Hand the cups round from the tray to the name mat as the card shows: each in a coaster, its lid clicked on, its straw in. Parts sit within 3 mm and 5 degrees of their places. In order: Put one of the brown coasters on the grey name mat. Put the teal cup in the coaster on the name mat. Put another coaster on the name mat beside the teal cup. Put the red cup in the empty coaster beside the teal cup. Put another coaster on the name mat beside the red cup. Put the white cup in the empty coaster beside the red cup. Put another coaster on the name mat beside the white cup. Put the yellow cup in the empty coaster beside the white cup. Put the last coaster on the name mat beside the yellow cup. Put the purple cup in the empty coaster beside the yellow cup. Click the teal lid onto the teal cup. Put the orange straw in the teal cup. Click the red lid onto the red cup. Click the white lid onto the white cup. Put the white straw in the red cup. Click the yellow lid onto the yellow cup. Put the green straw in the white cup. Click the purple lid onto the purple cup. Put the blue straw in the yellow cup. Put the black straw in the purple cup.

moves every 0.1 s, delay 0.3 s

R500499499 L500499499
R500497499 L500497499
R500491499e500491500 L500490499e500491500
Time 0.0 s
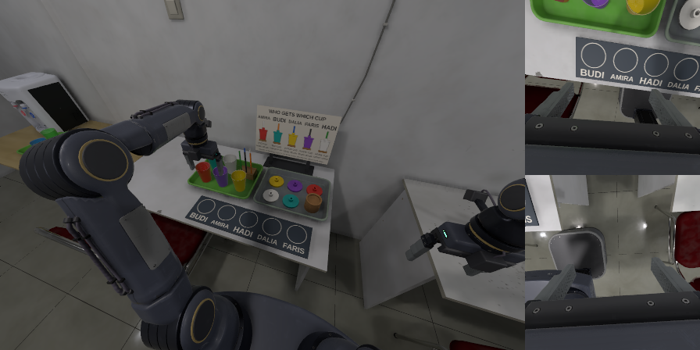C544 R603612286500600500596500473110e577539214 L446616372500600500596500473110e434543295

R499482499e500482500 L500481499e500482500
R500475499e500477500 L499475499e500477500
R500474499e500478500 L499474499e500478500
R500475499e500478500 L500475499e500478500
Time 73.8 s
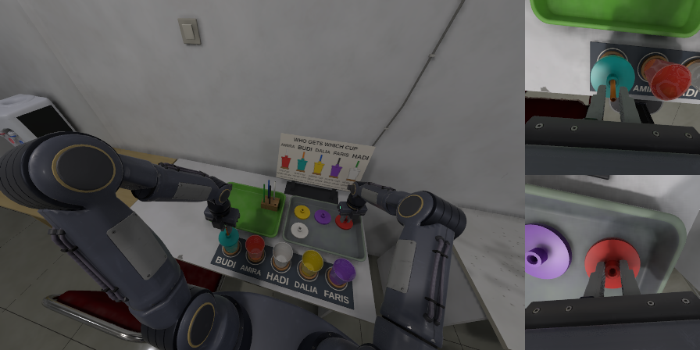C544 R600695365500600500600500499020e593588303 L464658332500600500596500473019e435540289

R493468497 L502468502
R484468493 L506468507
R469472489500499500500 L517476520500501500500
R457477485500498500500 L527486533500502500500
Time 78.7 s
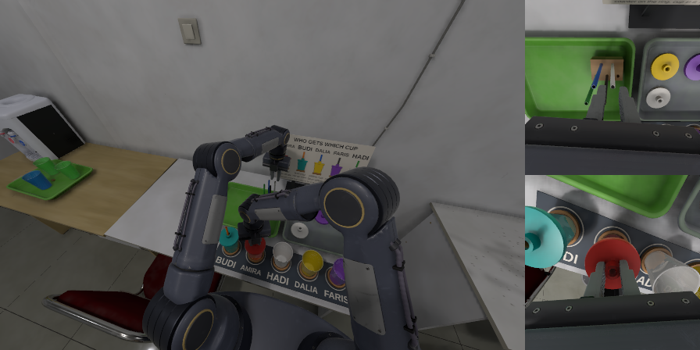C544 R492669325500600500599500516020e537556290 L514649393500600500594500465019e472570330

R500495502
hold
hold
R499501498 L501506498
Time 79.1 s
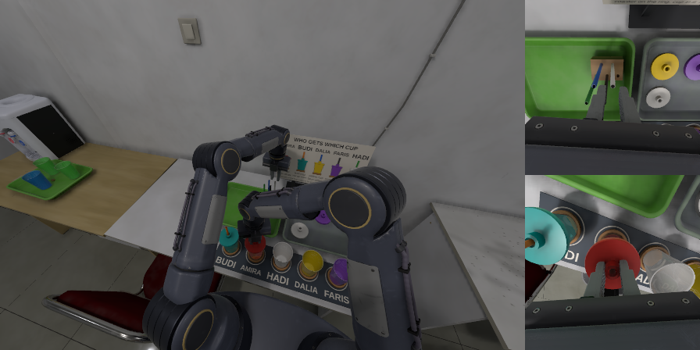C544 R492666326500600499599500516020e538555290 L514649393500600500594500465019e471570330

R499504497 L501514498
R500506498 L500519499
R500507499 L500518499
R500506499 L500514499
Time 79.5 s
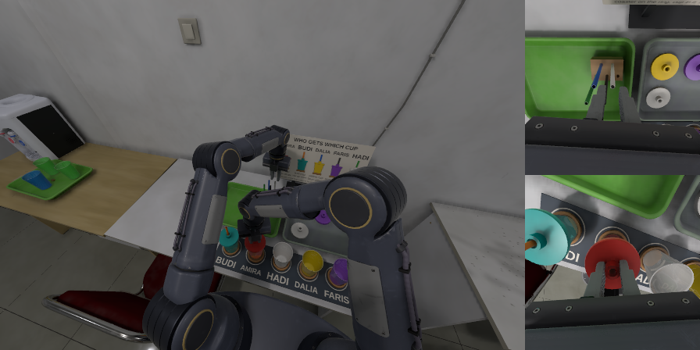C544 R491667325500600500599500516020e537555290 L514652393500600500594500465019e472571331

R500504498 L500509498
L500504499
hold
L500499499
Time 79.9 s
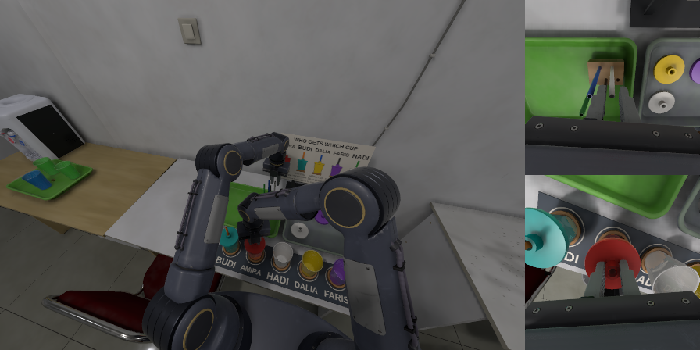C544 R491669325500600500599500516020e536556291 L514658393500600500594500465019e472573332

R501500499500500500516 L500498499500500500482
hold
hold
hold
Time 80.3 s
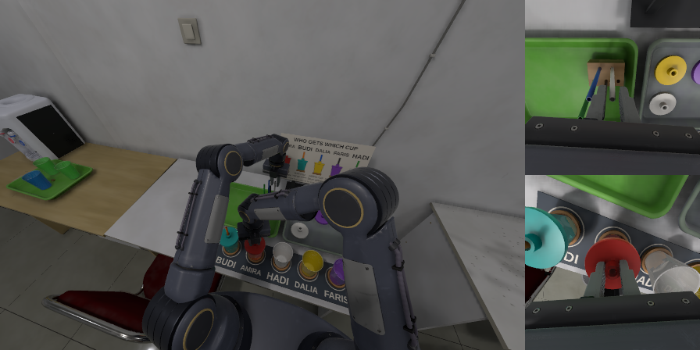C544 R491670325500600500599500516020e536556291 L514659393500600500594500465019e472573332

hold
hold
L501497499
L501487499
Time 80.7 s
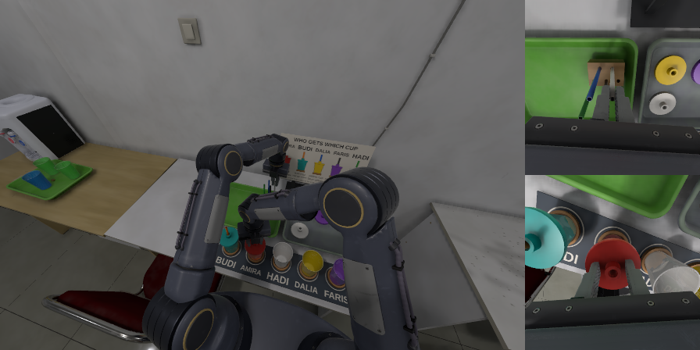C544 R491670325500600500599500516036e536557291 L514659393500600500594500465007e472573332

R500497499 L500474498
R500488499 L500459499
R501477499500500500503 L500449499
R505473502 L501444498
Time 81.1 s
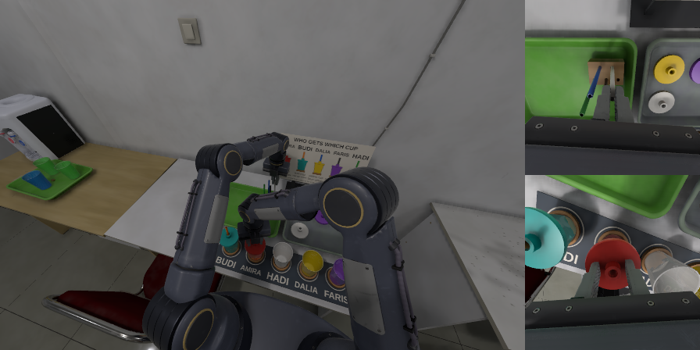C544 R491669325500600499599500516036e536556290 L514653393500600500594500465007e472571331

R512476505500502500500 L501442498
R524491512500504500500 L499443498
R537505519500505500503 L493443497
R544516522500506500500 L479453493
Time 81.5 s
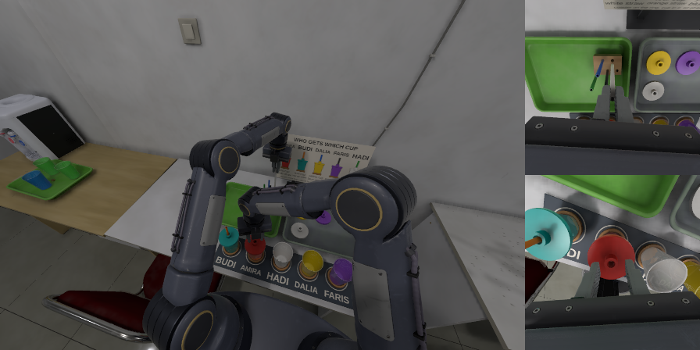C544 R495659327500600500599500514038e541552287 L514628393500600500594500465007e472566327

R545520523501506500500 L465463489
R545524523501506500500 L452475486e463477484
R544525522500506500500 L447488484
R544526523500507500500 L446499484
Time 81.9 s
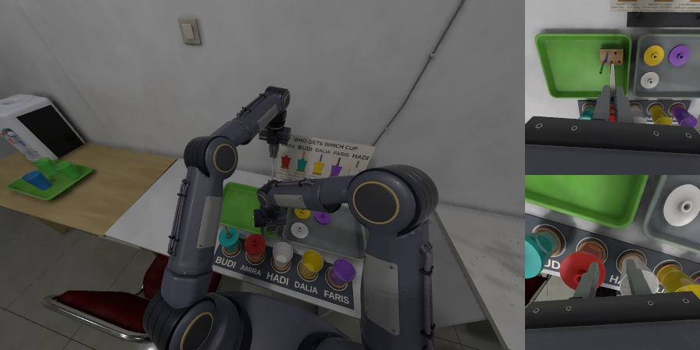C544 R510665335500600500600500507039e549554291 L506611391500600500594500465007e467559322

R543526522500507500500 L446504484
R542526521501506499500 L447509484
R540525520501506499500e520522516 L446512484
R532520516501505500500e518519513 L447514484
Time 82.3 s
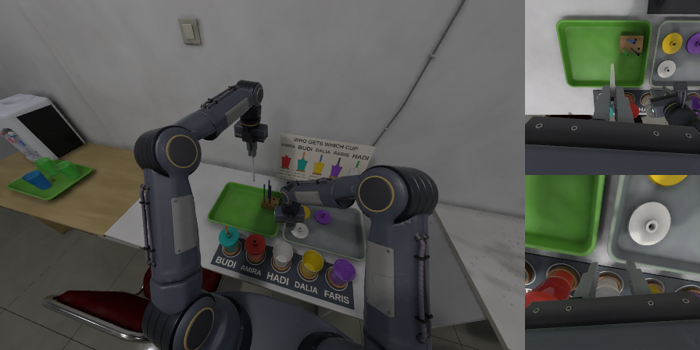C544 R529676345499600499600501497039e557561298 L483609385500600500594500465007e450550313

R522513510 L448515484
R512507505500501500500 L447517483
L448518484
L449520485
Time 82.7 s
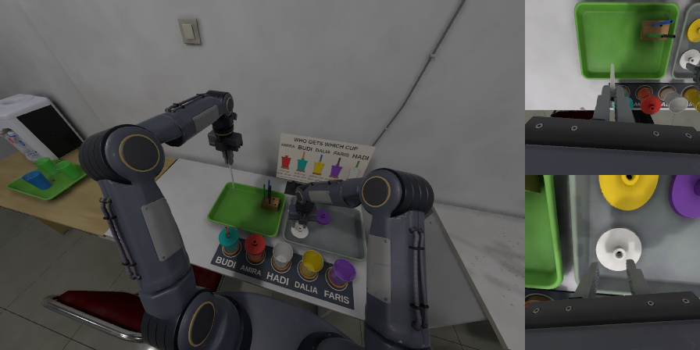C544 R542685352500600500600500491039e564569303 L461615378500600500594500465007e439546303

L453519486
L462516488
L474511491
L487505495
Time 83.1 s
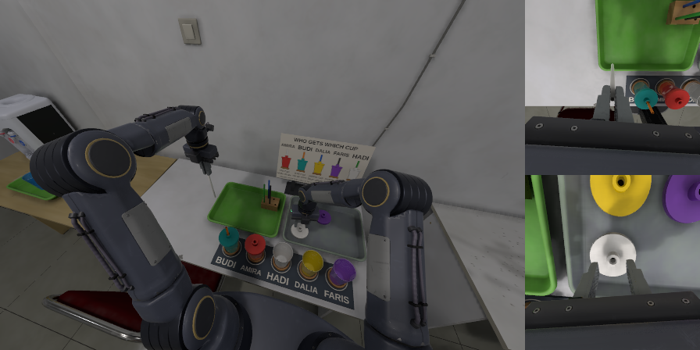C544 R543686353500600500600500491039e564570304 L438625372500600500594499465007e432545297

hold
hold
hold
L501499499
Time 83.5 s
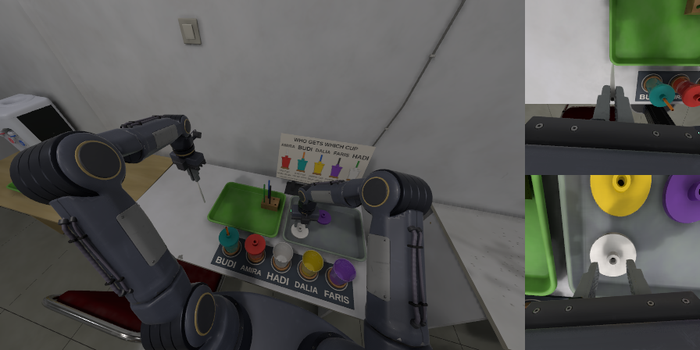C544 R543686353500600500600500491039e564570304 L432627370500600500594500465007e430545295

R500500499
R501506498
R501513498
R501517498
R501516499
R501513499
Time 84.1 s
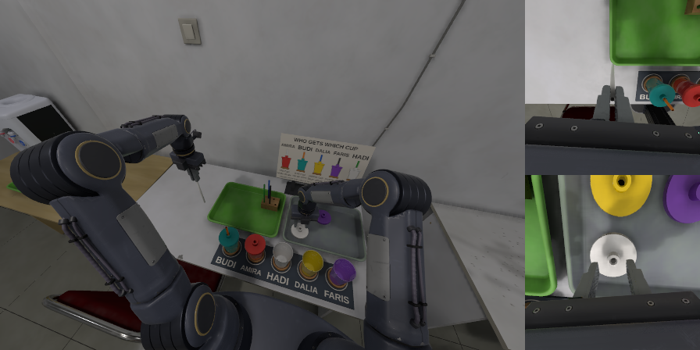C544 R543687353500600500600500491039e564571305 L433627370500600500594500465007e430545296

R501508500
R500504499
hold
hold
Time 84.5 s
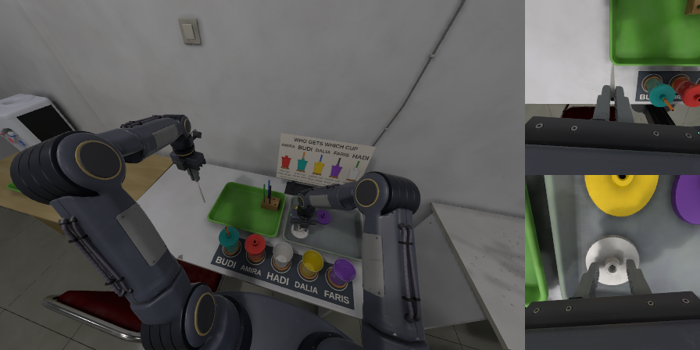C544 R543694353500600500600500490039e563575307 L433627370500600500594500465007e430545295

R501499499500500500474
hold
hold
R500499499
hold
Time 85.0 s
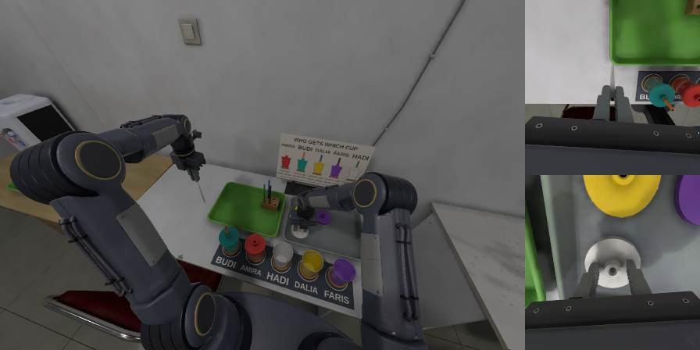C544 R543695353500600499600500491032e563575307 L433627370500600500594500465007e430545295

hold
R500497499
R500489499501500500491
R500479499
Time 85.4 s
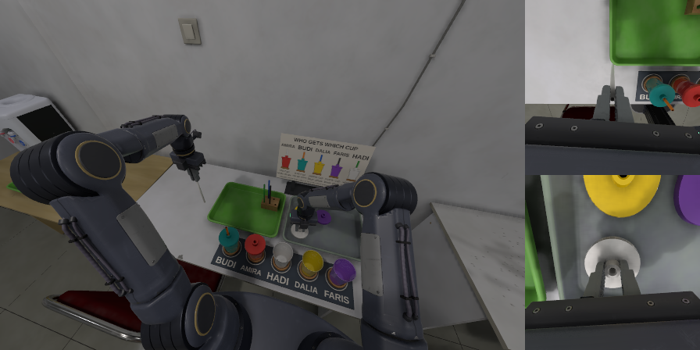C544 R543695353500600499600500490020e563575307 L433627370500600500594500465007e430545295

R498467495500499500500
R494459490
R488456483500498500500
R483461475500498500500
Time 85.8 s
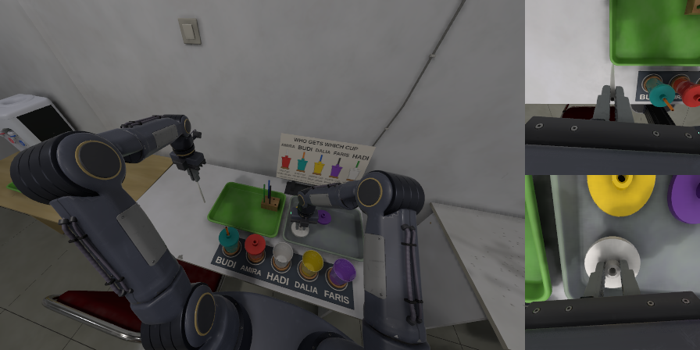C544 R543687352500600500600500491020e564570304 L433627370500600500594500465007e430545295

R478466470499498500500
R476471467499498500500
R474476465500497500500
R473481463500497500500
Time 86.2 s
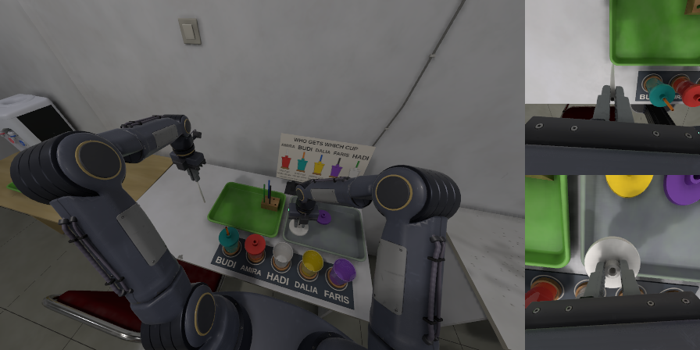C544 R536670343500600500600500494020e562557293 L433627370500600500594500465007e430545296

R472486462
R475493465499498500500
R481501472
R488506482
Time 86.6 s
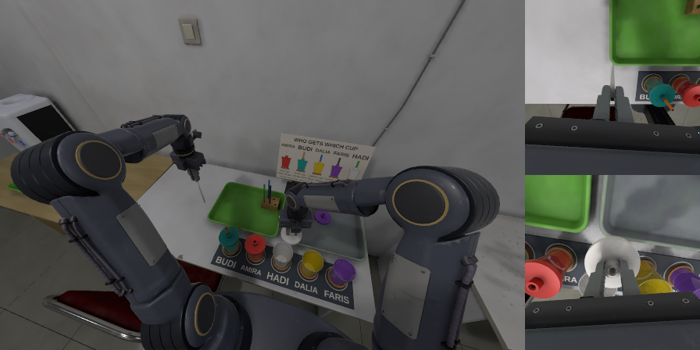C544 R525662328500600500600500497020e558548283 L433627371500600500594500465007e430545296

R495506491
hold
hold
hold
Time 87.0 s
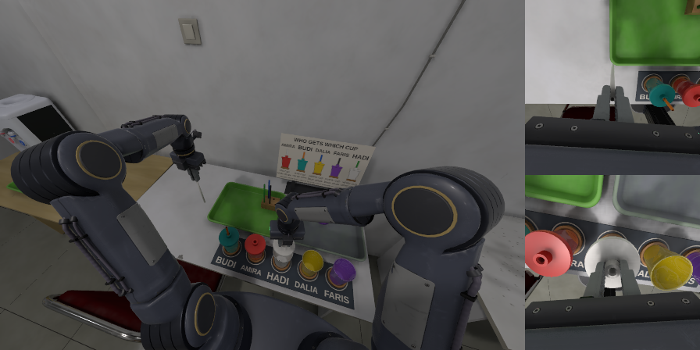C544 R519664320500600499600500498020e554547281 L433627371500600500594500465007e430545296

R500502494
R500506489
R500508490
R501507495
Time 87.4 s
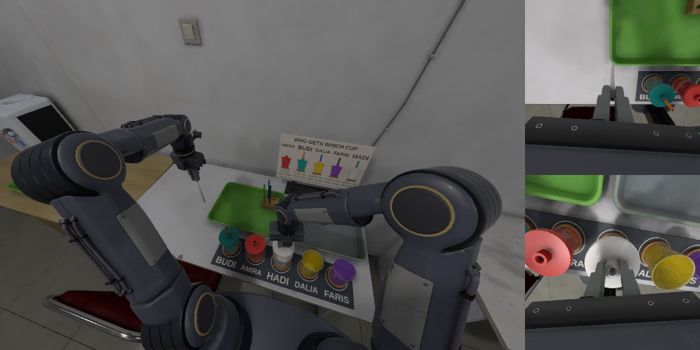C544 R519664320500600499600500498020e554547281 L433627371500600500594500465007e430545296

R501507498
R501507499
R500508499
R500508499
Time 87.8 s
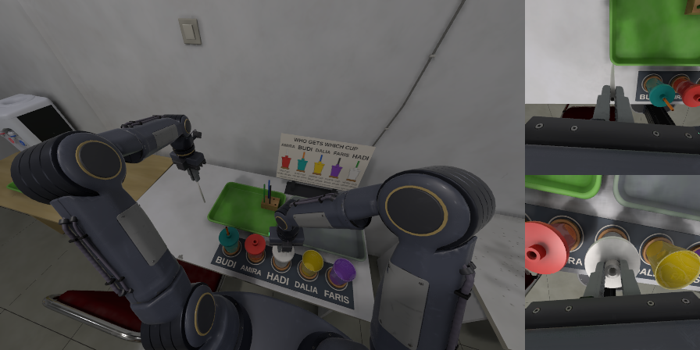C544 R519667317500600499600500498020e553547282 L433627371500600500594500465007e430545296

R500508499
R501510499
hold
hold
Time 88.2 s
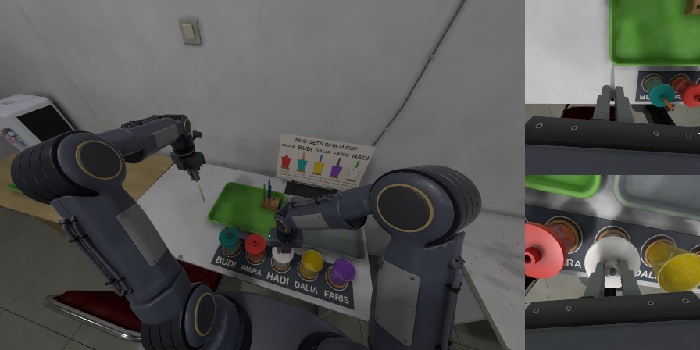C544 R519670318500600500600500498020e552549284 L433627371500600500594500465007e430545296

R501504498500500500500
R501499497
R501494497
R501490498
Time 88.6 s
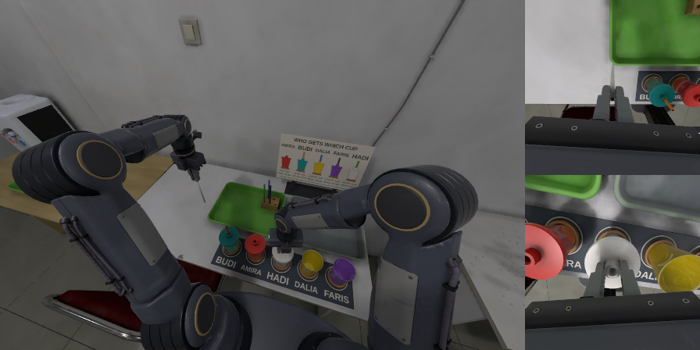C544 R519670318500600500600500499020e552549284 L433627371500600500594500465007e430545296

R500489501
R500492502
R501496502
hold
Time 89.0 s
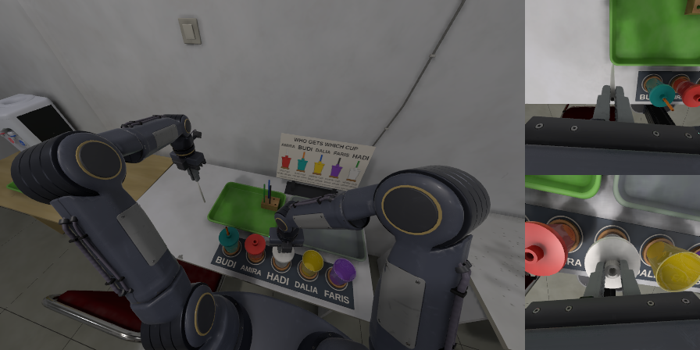C544 R519667318500600500600500499020e553547282 L433627371500600500594500465007e430545296

hold
hold
R501501497
R501503496
R501506497
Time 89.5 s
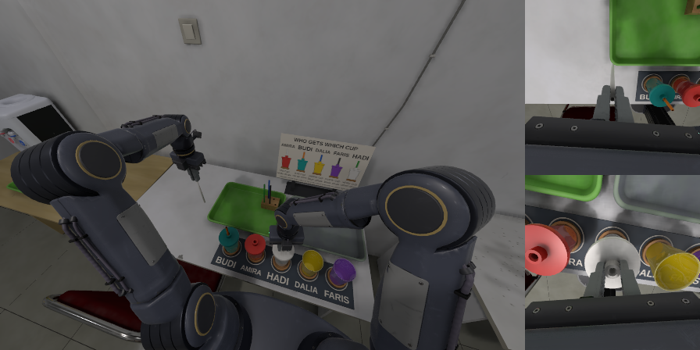C544 R519666318500600500600500499020e553547282 L433627371500600500594500465007e430545296

R501508498
R500507499
R500504499500500501516
hold
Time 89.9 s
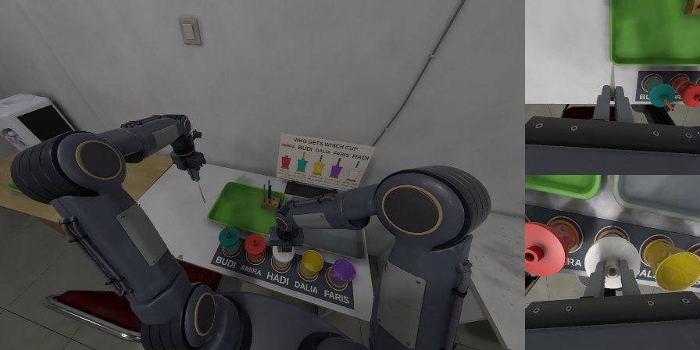C544 R519669317500600500600500499020e552548283 L433627371500600500594500465007e430545296

hold
hold
hold
hold
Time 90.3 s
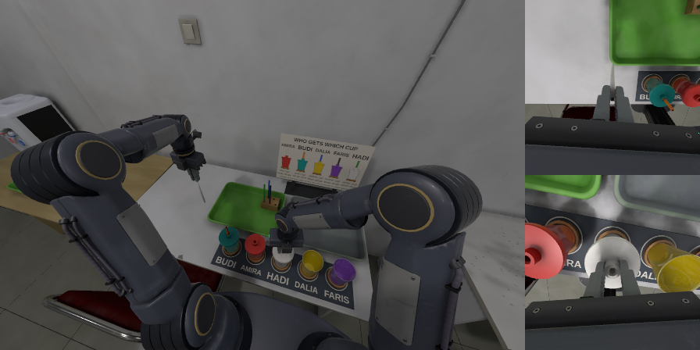C544 R519670318500600500600500499020e552548284 L433627371500600500594500465007e430545296

R501498499 L502499498
R501488499e507496495 L509497493
R501478499e512492488 L518494487
R503473503e513492487 L529493479
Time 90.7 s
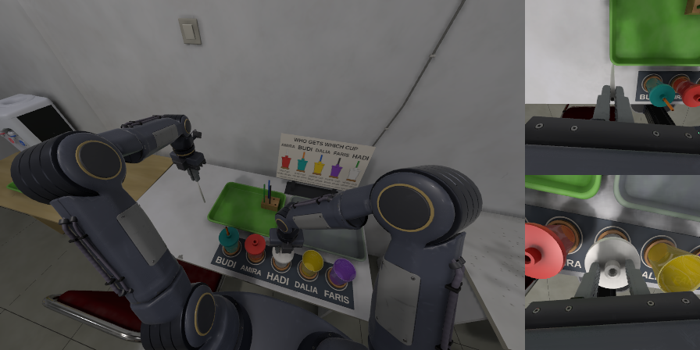C544 R519670317500600500600500499036e552548284 L433627370500600500594500465007e430545296

R506476509 L537494473
R513488523500501500500 L542495471
R519502535 L543496470
R523512542500502500500 L543498470
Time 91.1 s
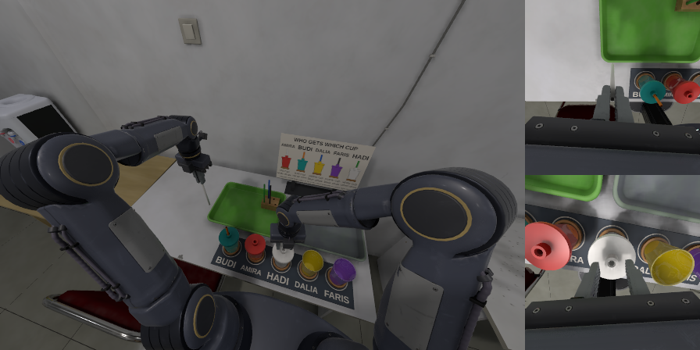C544 R520660320500600500600500499036e557545279 L444625363500600500594500465007e431542289

R524517544 L543498470
R525520545501502499500 L544497469
R524520545501502500500 L543497469
R523521544501502500500 L543498469
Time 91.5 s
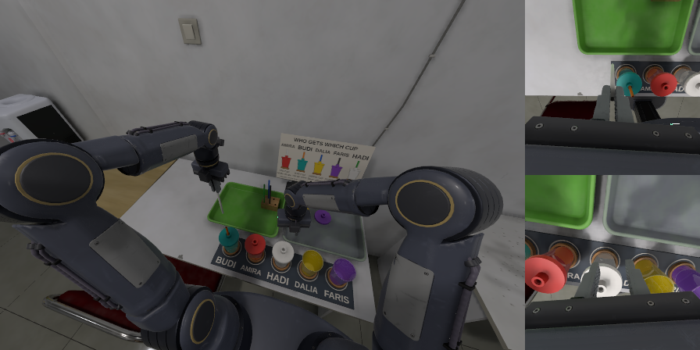C544 R528663336500600499600500497036e560552288 L461624351500600500594500465007e432539283

R524522544500502500500 L544498469
R523523544500502500500 L542498470
R522522542501502500500 L538498473
R522523541 L530499478
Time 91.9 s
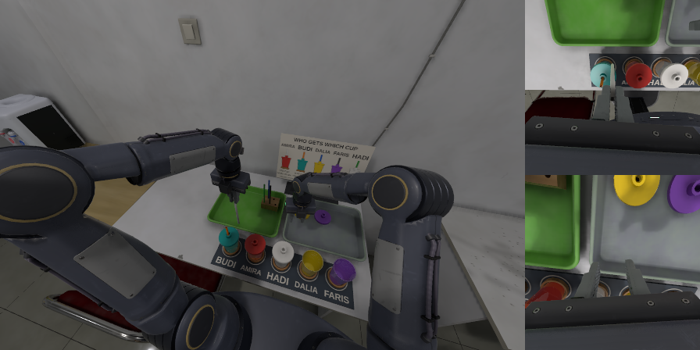C544 R538673355500600499600500494036e563564300 L480623338500600500594500465007e433538281

R520521538501501500500 L521499484
R517518532501502500500 L511499491
R511512522 L504499496
R506506511
